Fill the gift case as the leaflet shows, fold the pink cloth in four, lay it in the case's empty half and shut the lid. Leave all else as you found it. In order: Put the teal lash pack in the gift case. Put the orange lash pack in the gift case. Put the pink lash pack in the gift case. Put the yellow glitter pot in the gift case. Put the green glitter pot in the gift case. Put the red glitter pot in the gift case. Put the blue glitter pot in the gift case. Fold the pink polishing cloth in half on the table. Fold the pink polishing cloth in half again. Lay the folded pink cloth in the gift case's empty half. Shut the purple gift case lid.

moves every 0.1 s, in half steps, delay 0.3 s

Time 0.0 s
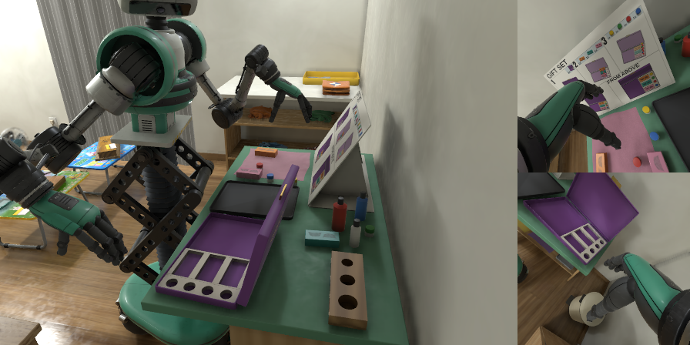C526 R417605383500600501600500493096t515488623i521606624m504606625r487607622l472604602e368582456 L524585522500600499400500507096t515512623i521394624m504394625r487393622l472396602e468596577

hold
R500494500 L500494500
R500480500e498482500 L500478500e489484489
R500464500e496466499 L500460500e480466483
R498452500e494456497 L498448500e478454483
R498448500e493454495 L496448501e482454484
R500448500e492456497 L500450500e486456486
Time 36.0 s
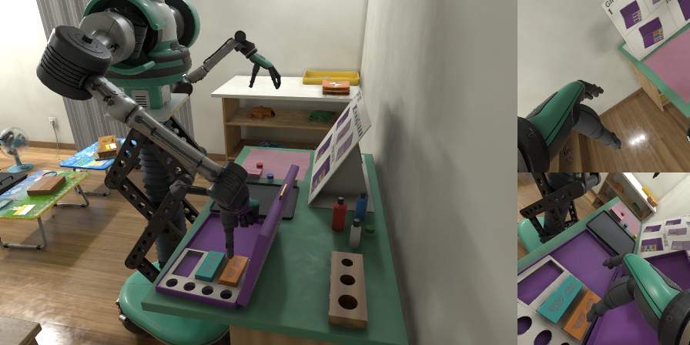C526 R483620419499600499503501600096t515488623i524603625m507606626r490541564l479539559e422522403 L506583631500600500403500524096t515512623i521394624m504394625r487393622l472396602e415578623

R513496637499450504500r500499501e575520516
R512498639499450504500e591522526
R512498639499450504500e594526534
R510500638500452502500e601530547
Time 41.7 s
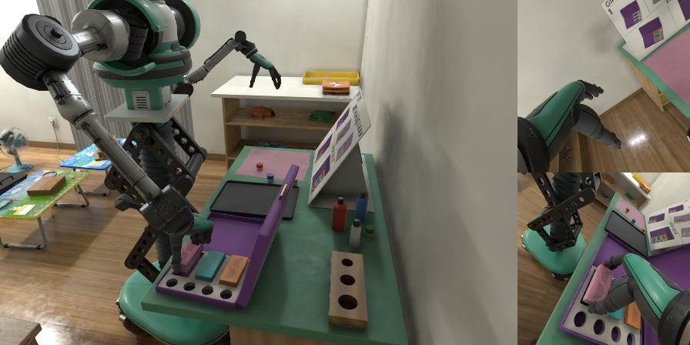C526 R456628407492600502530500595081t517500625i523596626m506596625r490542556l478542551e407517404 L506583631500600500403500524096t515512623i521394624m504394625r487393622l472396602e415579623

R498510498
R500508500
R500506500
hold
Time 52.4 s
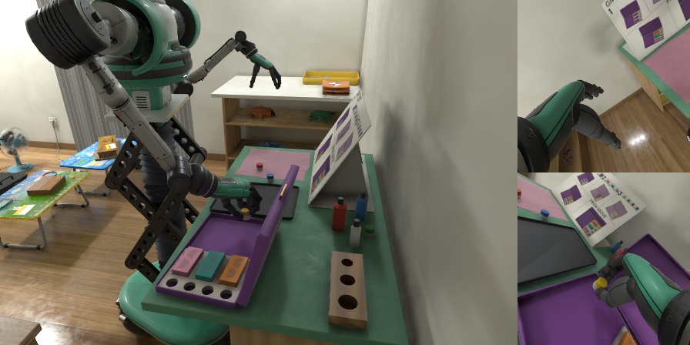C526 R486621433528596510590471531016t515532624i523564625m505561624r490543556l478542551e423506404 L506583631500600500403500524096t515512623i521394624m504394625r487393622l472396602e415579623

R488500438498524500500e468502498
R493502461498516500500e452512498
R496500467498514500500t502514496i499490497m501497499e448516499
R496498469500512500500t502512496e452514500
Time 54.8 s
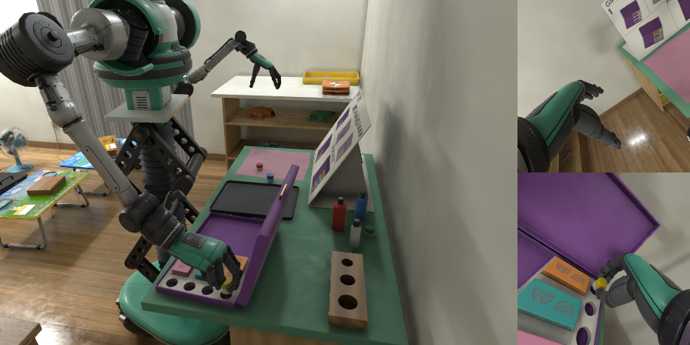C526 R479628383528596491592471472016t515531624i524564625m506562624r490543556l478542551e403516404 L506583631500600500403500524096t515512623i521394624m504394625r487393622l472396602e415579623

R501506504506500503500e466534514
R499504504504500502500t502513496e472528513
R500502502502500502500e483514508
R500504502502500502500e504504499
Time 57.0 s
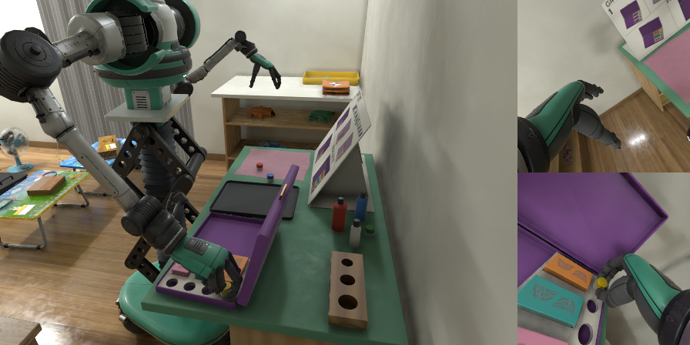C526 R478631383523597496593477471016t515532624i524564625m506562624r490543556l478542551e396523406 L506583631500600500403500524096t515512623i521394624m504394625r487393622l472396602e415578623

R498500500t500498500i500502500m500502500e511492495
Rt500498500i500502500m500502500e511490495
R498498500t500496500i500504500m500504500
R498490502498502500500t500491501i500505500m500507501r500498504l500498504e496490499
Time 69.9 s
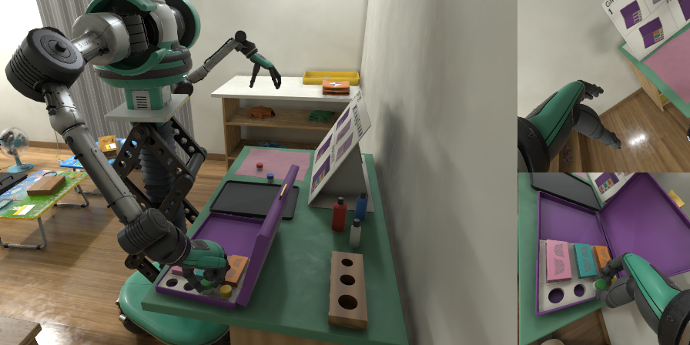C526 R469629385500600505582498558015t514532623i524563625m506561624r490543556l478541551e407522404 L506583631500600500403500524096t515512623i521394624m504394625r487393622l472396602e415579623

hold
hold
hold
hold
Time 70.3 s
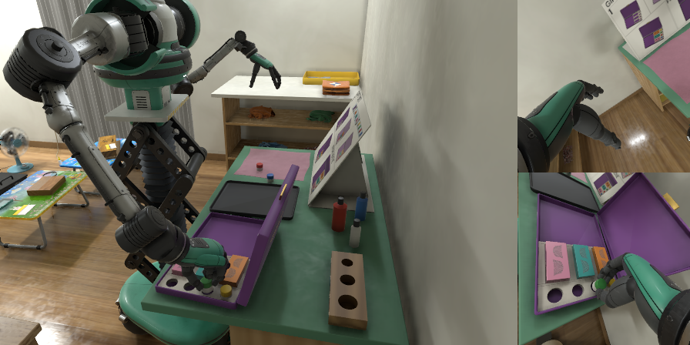C526 R469628385500600505582497558015t514532623i524563625m506561624r490543556l478541551e407522404 L506583631500600500403500524096t515512623i521394624m504394625r487393622l472396602e415579623

hold
R502500500
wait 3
R500500502
R500504502t504519494i498485495m500494498
R500506502
R500504502
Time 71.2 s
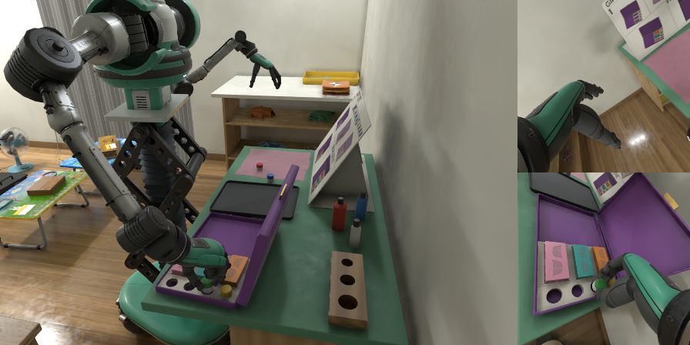C526 R469628385500600505582497558015t514532623i524563625m506561624r490543556l478541551e407522404 L506583631500600500403500524096t515512623i521394624m504394625r487393622l472396602e415579623

hold
R500502500
hold
hold
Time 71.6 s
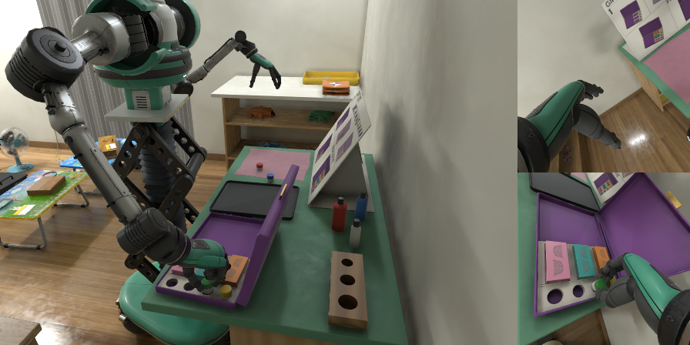C526 R469629386500600505582498558015t515531624i524562625m506561625r490543556l478541551e408522404 L506583631500600500403500524096t515512623i521394624m504394625r487393622l472396602e415579623

Rt504519494i497487495m500496498
hold
hold
R500494502
R500488502
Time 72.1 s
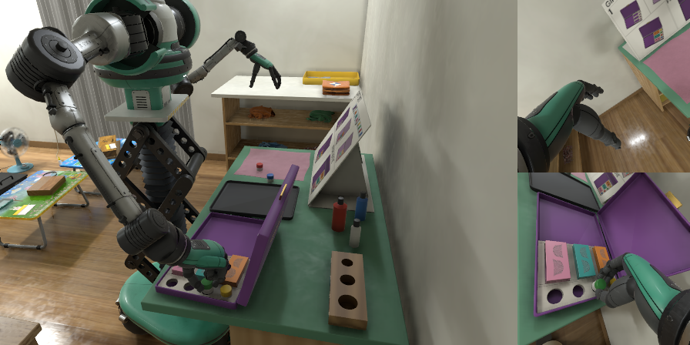C526 R469629385500600505582497558015t515531624i524562625m506561625r490543556l478541551e408522404 L506583631500600500403500524096t515512623i521394624m504394625r487393622l472396602e415579623

R500490500
hold
hold
hold
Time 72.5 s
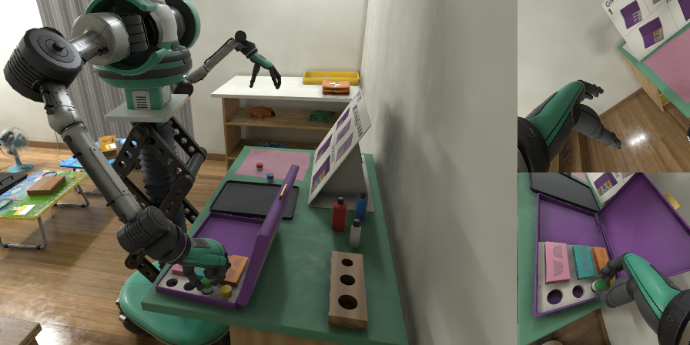C526 R469628386500600505582498558016t515531624i523562625m506561624r490543556l478541551e406522404 L506583631500600500403500524096t515512623i521394624m504394625r487393622l472396602e415579623

hold
R500500498500510500500
R498500498500520500500
R498500498500524500500
R498500498500522500500
hold
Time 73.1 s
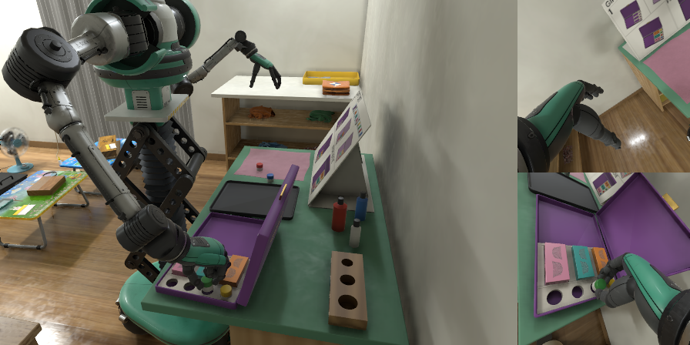C526 R469628385500600505584498554016t515531624i523562625m506561624r490543556l478541551e404522404 L506583631500600500403500524096t515512623i521394624m504394625r487393622l472396602e415579623

R500500500500504500500
hold
hold
hold
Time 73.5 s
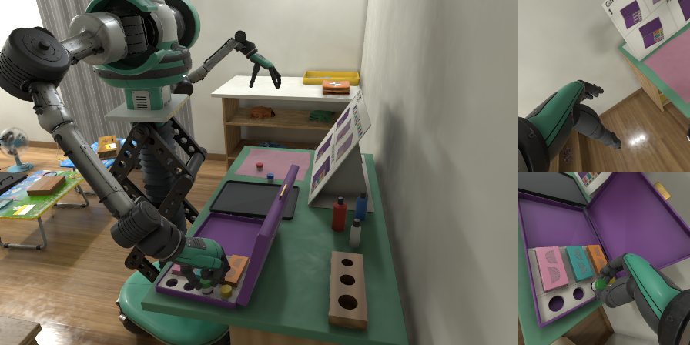C526 R469628385500600505590498543016t515531624i523562625m506561624r490543556l478541551e402522405 L506582631500600500403500524096t515512623i521394624m504394625r487393622l472396602e415579623

R500502500
R502504502
R502506502
R500506500
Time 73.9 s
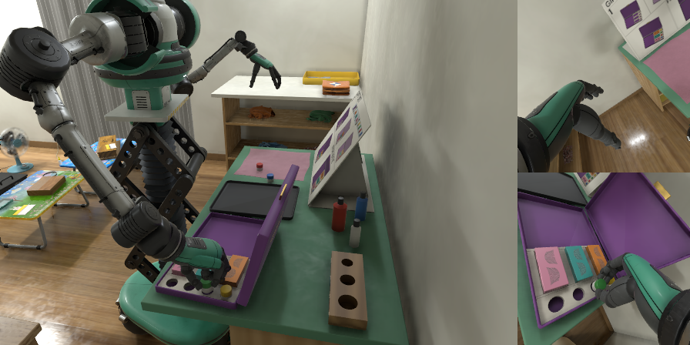C526 R469628385500600505590498543016t515531624i523562625m506561624r490543556l478541551e402522405 L506583631500600500403500524096t515512623i521394624m504394625r487393622l472396602e415579623

R500504500
R500502500
R500504500
R500506500
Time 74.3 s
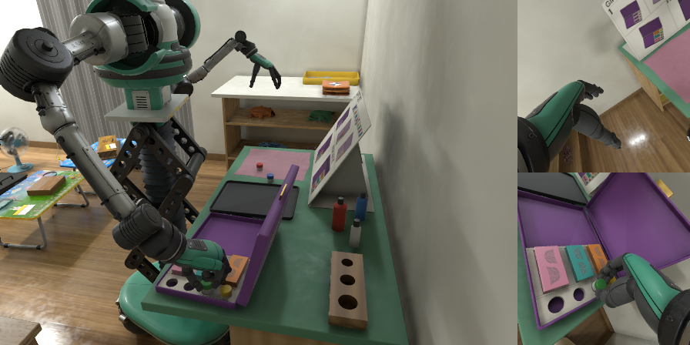C526 R469630385500600505590498543016t515531624i523562625m506561624r490543556l478541551e403522405 L506583631500600500403500524096t515512623i521394624m504394625r487393622l472396602e415579623

hold
hold
R500500500
Rt503520493i498485494m500496499
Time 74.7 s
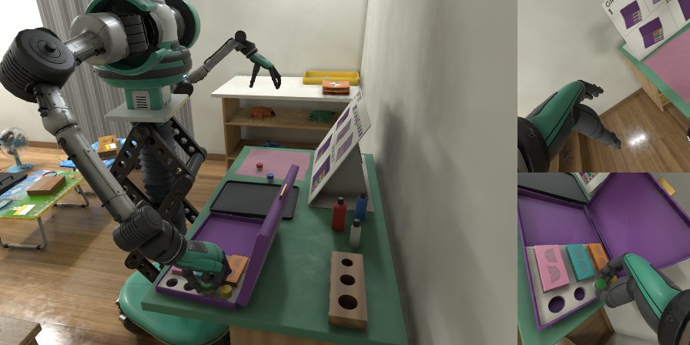C526 R469631385500600505590498543016t515531624i523562625m506561624r490543556l478541551e404523404 L506583631500600500403500524096t515512623i521394624m504394625r487393622l472396602e415579623

hold
hold
R500500500500502500500t502510497i498493497m500498499
Rt501500500i499500500m500500499
R500500500500502500500t500499500i500501500m500501500
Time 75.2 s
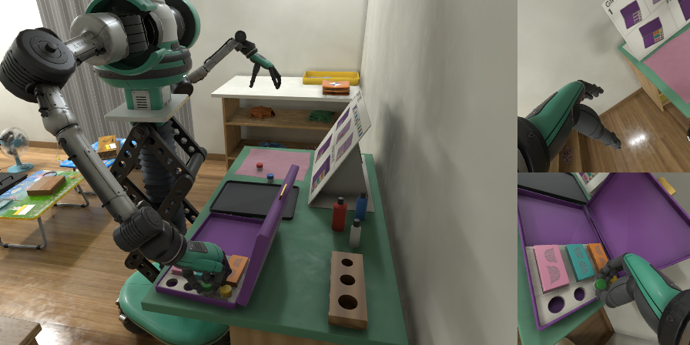C526 R469631385500600505590498543015t514531624i524562625m506561625r490543556l478541551e404523404 L506583631500600500403500524096t515512623i521394624m504394625r487393622l472396602e415579623

Rt500499500i500501500m500502500
R500498502t500498500i500502500m500502500
R500496502t500498500i500502500m500503500
R500494500t500493500i500507500m500508500r500498503l500500502
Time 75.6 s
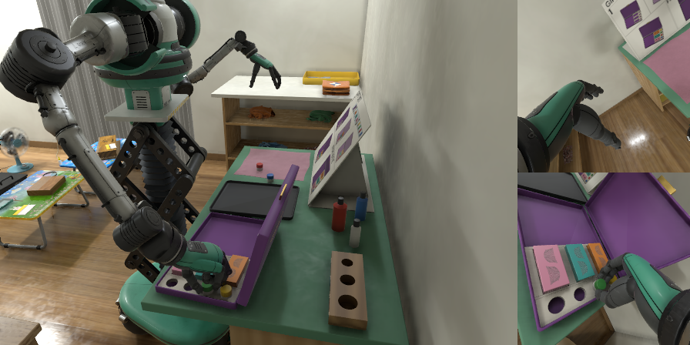C526 R469631385500600505591498542019t514529624i524564625m506562625r490543556l478541551e404523404 L506583631500600500403500524096t515512623i521394624m504394625r487393622l472396602e415579623

R500488500r500499503l500499503
R501468506t501496500r500498506l501498506
R504448519r500499504
R517446553500502498500l500500503
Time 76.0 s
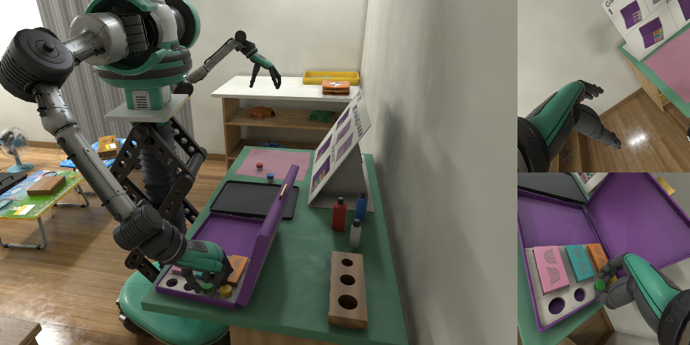C526 R469630385500600505591498542029t514524624i524569625m506568625r490542558l478541552e402522405 L506583631500600500403500524096t515512623i521394624m504394625r487393622l472396602e415579623

R535458591r500500502l500500502
R546476613500502498500r500500502
R549488619500504498500r500500502
R547498621r500500502l501500501
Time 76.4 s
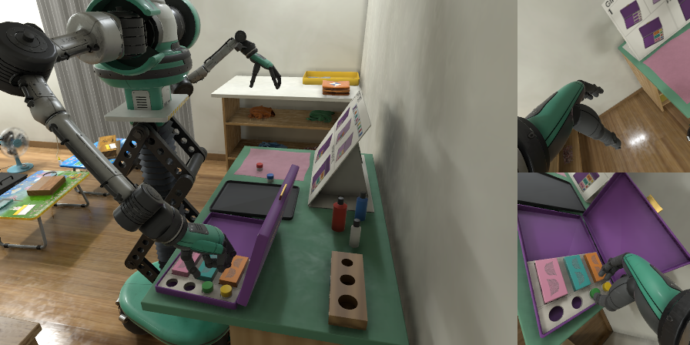C526 R472620394501600505591497541034t515522624i524572625m506571625r490541562l478540557e394518407 L506582631500600500403500524096t515512623i521394624m504394625r487393622l472396602e415579623

R542506614500502500500
R528508584500502498500l500500501
R514506548r500499501
R507504527
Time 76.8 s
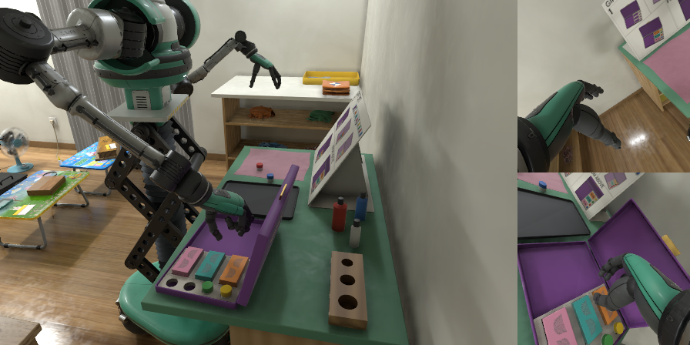C526 R482618419502600504592497539034t515522624i524572625m506571625r490541565l479539559e401513405 L506583631500600500403500524096t515512623i521394624m504394625r487393622l472396602e415579623

R505504525
R505506523
R507506523
R507506525
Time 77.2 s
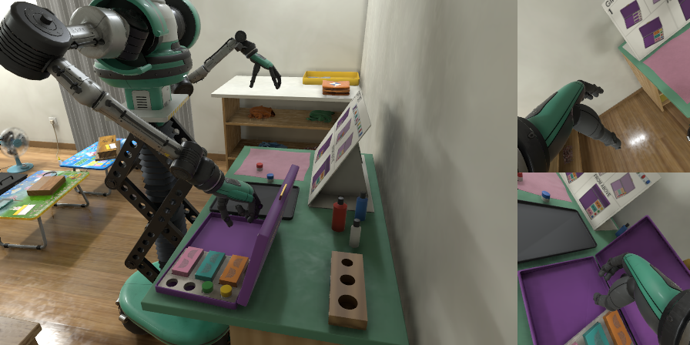C526 R485620430503600504592496538034t515522624i524572625m506571625r490540566l478539560e406512404 L506583631500600500403500524096t515512623i521394624m504394625r487393622l472396602e415579623

R505506527
R505506525e508510499 Le500500500
R505506525e510510497
R511508538e514518498 Le496486498
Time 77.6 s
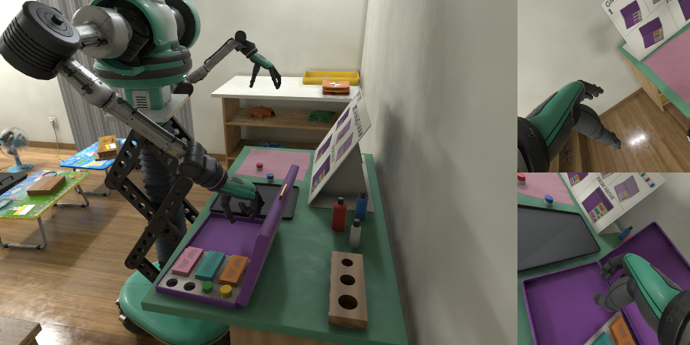C526 R486621435503600505592495539034t515522624i524572625m506571625r490540566l478539560e409513403 L506582631500600500403500524096t515512623i521394624m504394625r487393622l472396602e415579624

R515522554
R522514563
R525514570500502500500
R537510589500504498500
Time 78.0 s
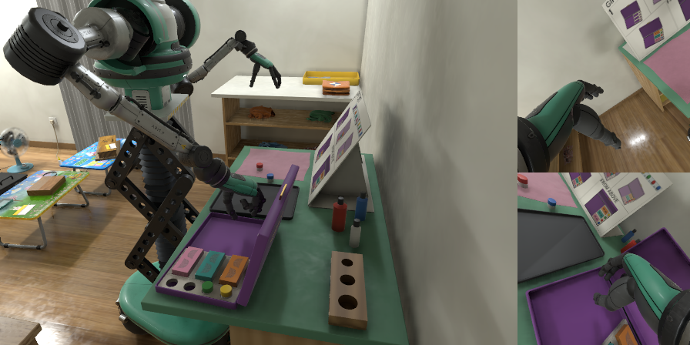C526 R488623442503600504592496538035t515522624i524572625m506571625r490540566l478539560e412518403 L506583631500600500403500524096t515512623i521394624m504394625r487393622l472396602e415579623

R549506607501506496500
R558498616501506496500e596546518
R564494617499506496500
R566490613499506496500
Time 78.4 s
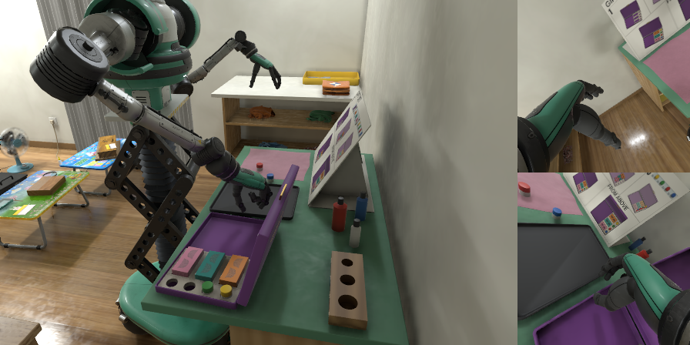C526 R495626460504600504593495537035t515522624i524572625m506571625r490540566l478539560e425527404 L506582631500600500403500524096t515512623i521394624m504394625r487393622l472396602e415579623

R564490613501506496500
R564488611501508496500
R561488605499506496500e590534566
R548490585499504496500
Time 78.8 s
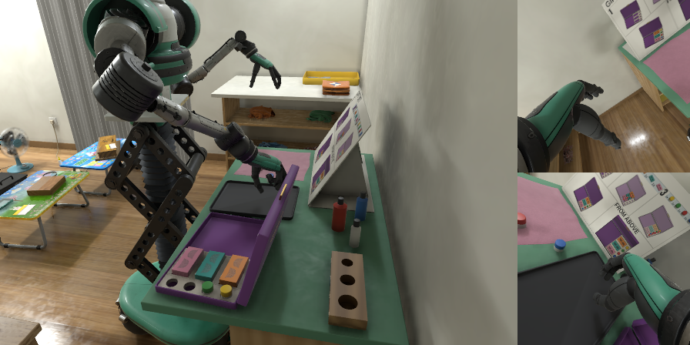C526 R509625485507600504594492532035t515522624i524572625m506571625r490540566l478539560e447537413 L506583631500600500403500524096t515512623i521394624m504394625r487393622l472396602e415579623

R535492559501504496500
R518498531
hold
R500500500500500500500
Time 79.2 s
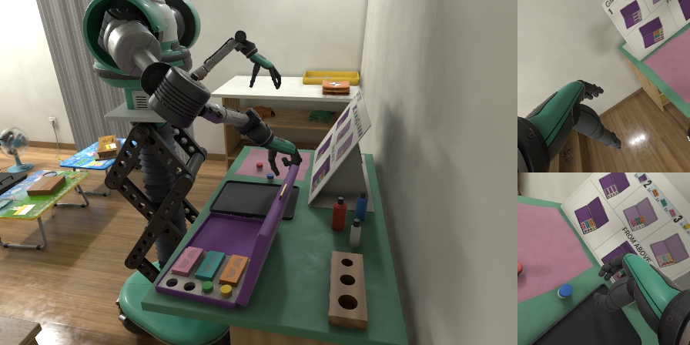C526 R520623505509600503595490528035t515522624i524572625m506571625r490540566l478539560e462543425 L506583631500600500403500524096t515512623i521394624m504394625r487393622l472396602e415578623

hold
R500498500
hold
B496504500
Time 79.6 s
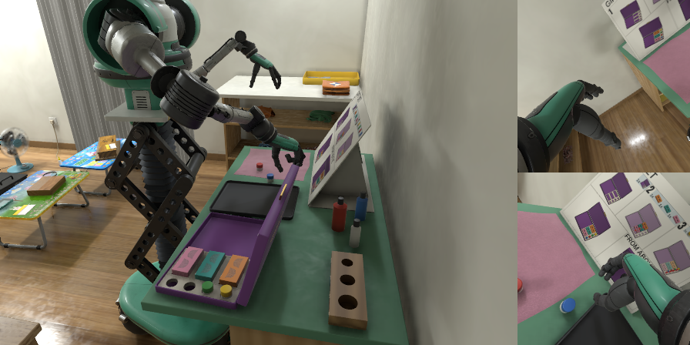C526 R522623508510599503596490527035t515522624i524572625m506571625r490540566l478539560e463544426 L506582631500600500403500524096t515512623i521394624m504394625r487393622l472396602e415578623

B489511500
B483518500
R493496507 B477523500
B472527500
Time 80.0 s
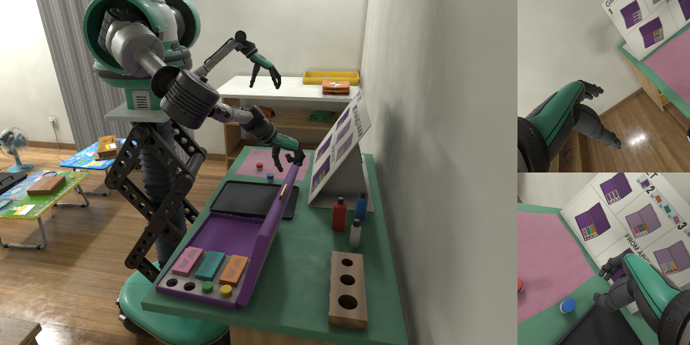C526 R521623509510599503596490527035t515522624i524572625m506571625r490540566l478539560e461544429 L506583631500600500403500524096t515512623i521394624m504394625r487393622l472396602e413579626

B470530499
B471530499
B473528500
B477524500
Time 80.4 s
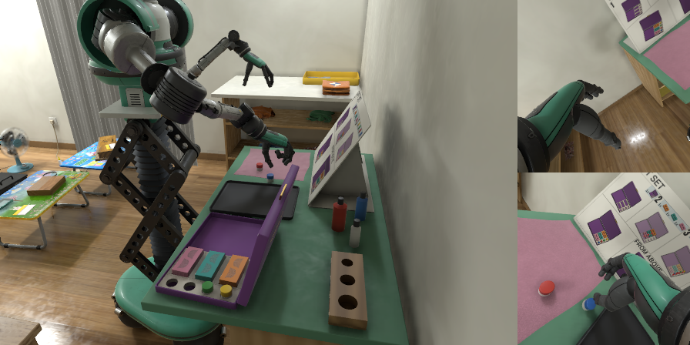C526 R511623520510599503596490528035t515522624i524572625m506571625r490540566l478539560e451544441 L495583644500600500403500524096t515512623i521394624m504394625r487393622l472396602e403578638

B482518500
B489511500
hold
hold
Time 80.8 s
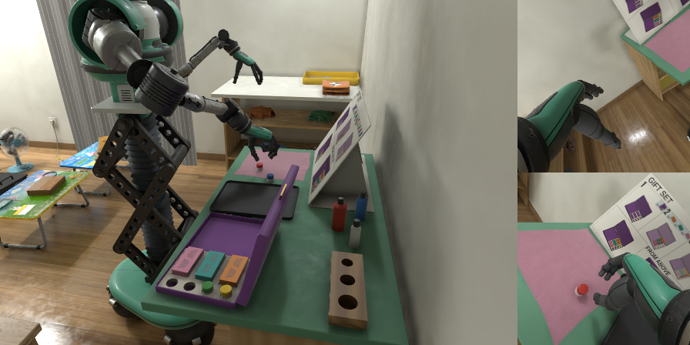C526 R500623533510599503596489527035t515522624i524572625m506571625r490540566l478539560e441544452 L485583656500600499403500524096t515512623i521394624m504394625r487393622l472396602e393578649

hold
hold
hold
hold
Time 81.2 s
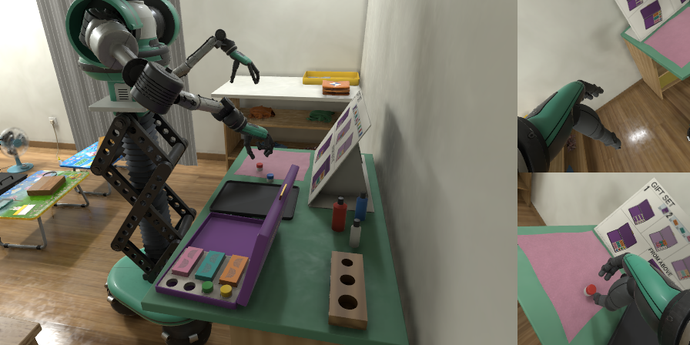C526 R499623534510599503596490527035t515522624i524572625m506571625r490540566l478539560e440544453 L484583657500600500403500524096t515512623i521394624m504394625r487393622l472396602e392579650

hold
hold
R498530502
R495556505
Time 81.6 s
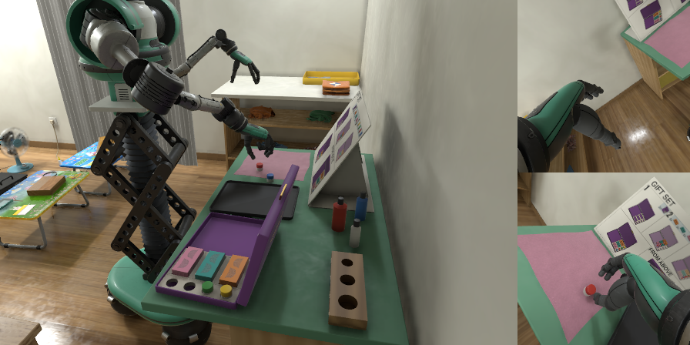C526 R499623534510599503596490527035t515522624i524572625m506571625r490540566l478539560e440544453 L483583658500600500403500524096t515512623i521394624m504394625r487393622l472396602e392578650

R495550505
R498528500
hold
R500502500
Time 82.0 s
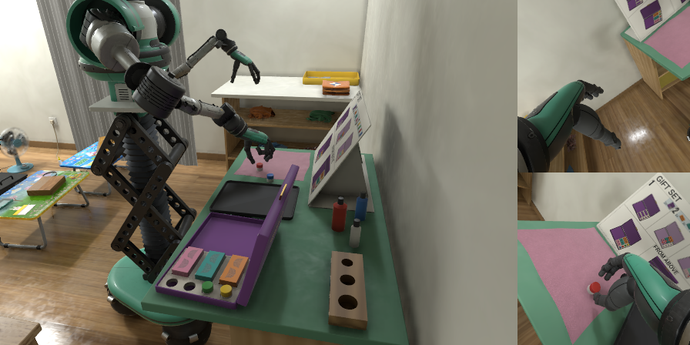C526 R498630535510599503596490527035t515522624i524572625m506571625r490540566l478539560e440548455 L484583657500600500403500524096t515512623i521394624m504394625r487393622l472396602e392579650

hold
hold
Rt500502500i500498500m500498500
Rt500508500i500492500m500493500
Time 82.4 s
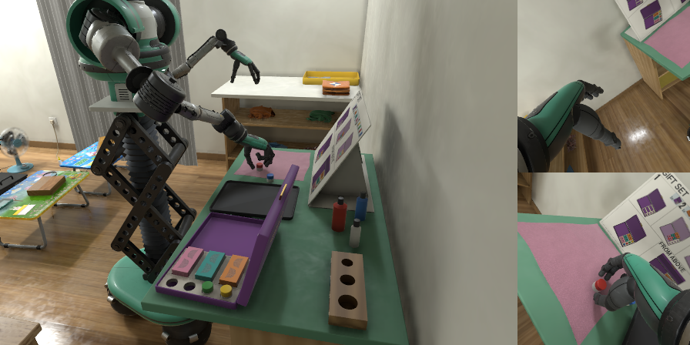C526 R498633535510599503596490527035t515522624i524572625m506571625r490540566l478539560e440549456 L483583657500600500403500524096t515512623i521394624m504394625r487393622l472396602e392578650

Rt500511500i500489500m500489500
Rt500502500i499499500m500499500
Rt501509498i499497499m500497499r500501498l501500498
Rt501517494i499493497m500494497r500500497
R500494498t502521493i499489497m499490496r500500497l501500497
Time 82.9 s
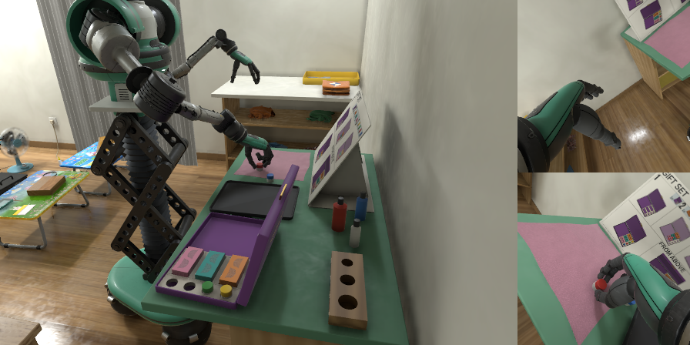C526 R498633535510599503596490527020t515529624i524564625m506564625r490540566l478539560e440549456 L483583657500600500403500524096t515512623i521394624m504394625r487393622l472396602e392578650

R499470492m499490496r500500497
R499444480i498489497r500500497l500500498e494464471
R494444439500502500500m500491497r500500497l500500498e472450450
R489460394500506500500r500500497l500500498e442446432
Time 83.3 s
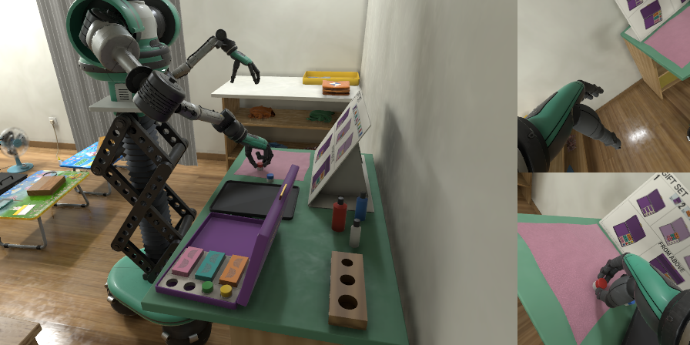C526 R498630534510599503596489527016t515533623i524564625m506563624r490540563l479539557e439548454 L484583657500600500403500524096t515512623i521394624m504394625r487393622l472396602e392579650

R487474369500506500500m500492497r500500497l500501498
R485482365500506500500
R487484363500508500500r500501498l500501498
R487486363500508502500
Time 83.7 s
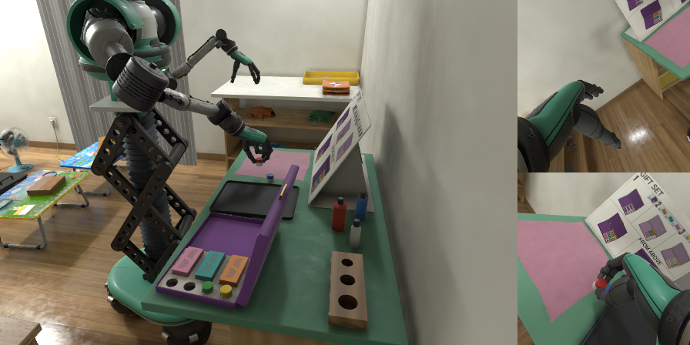C526 R497621514511599503596489524016t515532623i524564625m506562624r490540559l479540554e428537441 L484583657500600500403500524096t515512623i521394624m504394625r487393622l472396602e392578650

R483490365500506502500
R479492364500506500500r499501499l500501499
R473492365500508500500
R469494365500508500500
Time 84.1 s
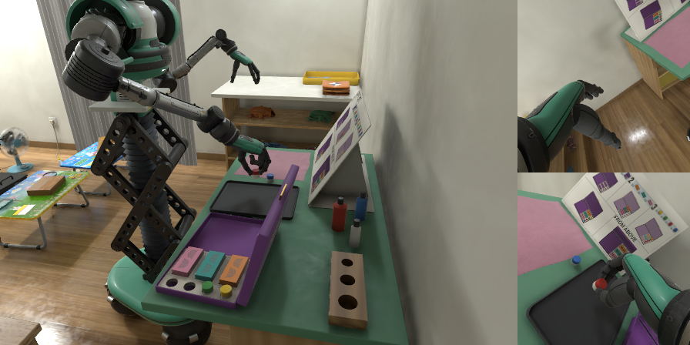C526 R494618485510599502598490519016t515532623i524564625m505562624r490541557l478541552e410527432 L483583657500600500403500524096t515512623i521394624m504394625r487393622l472396602e392578650

R465498366500514500500r500502499
R462500368500520500500
R456502371500522500500
R452504373498524502500e459482503
